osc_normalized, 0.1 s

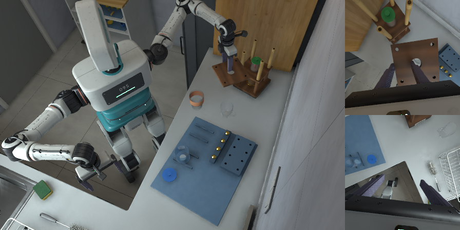R 429 -272 1095, 0 0 -100, 0 -100 0, 128. L 222 555 1063, 2 6 -100, 97 -25 0, 56. Base. Camera 981 -167 2198, -49 23 -84, 55 83 -10

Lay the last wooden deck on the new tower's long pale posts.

[0.000, 0.000, 0.000, 0.000, 0.000, 0.000, -1.00, -0.071, 0.110, 0.061, 0.009, -0.011, 0.115, 0.28, 0.000, 0.000, 0.000]
